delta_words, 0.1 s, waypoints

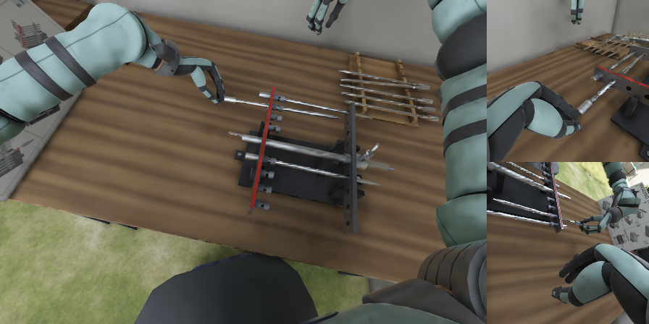R 202 243 482, 14 98 15, -86 19 -47, 16, tips 13 25 105, 18 54 106, 4 54 106. L -34 341 338, 50 77 -39, -53 -9 -84, 2, tips 13 -32 105, 18 -46 105, 3 -47 105. Base. Camera 412, 7 89 45, 100 -7 0

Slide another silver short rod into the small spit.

R near 1 tipaway 0 close 1t500500500i500501500m500500500 L right 5 up 1 near 1 tipright 1 open 1t501500500i500498500m500501500 B500500500
